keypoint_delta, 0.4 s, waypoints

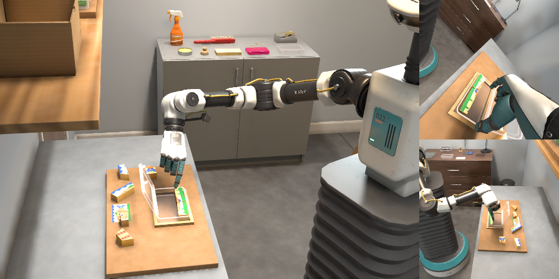R -80 835 1295, -17 99 -4, 19 0 -98, 60, tips 15 -4 124, 15 97 125, 6 44 74, -10 40 66, -21 39 59. Base. Camera 952, 2 48 88, 100 -4 0

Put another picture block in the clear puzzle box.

R401440504550502516480502509t501500500i500500500m500500500r500500500l500500500 B500500500
